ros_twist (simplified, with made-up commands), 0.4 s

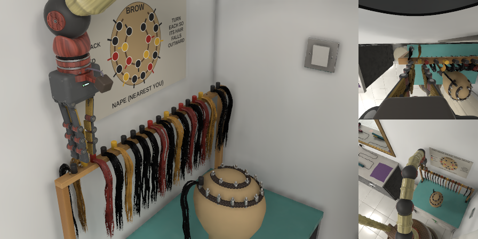R 687 371 1101, 0 -1 -100, 19 -98 1, 20. Base. Camera 15 746 1543, 64 -62 -45, -70 -72 0

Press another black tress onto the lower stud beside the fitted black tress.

twist: {linear: {x: 0.032, y: 0.061, z: -0.009}, angular: {x: 0.01, y: 0.00, z: -0.05}}
gripper: {position: 0.020}
cmd_vel: {linear: {x: 0.000, y: 0.000}, angular: {z: 0.000}}
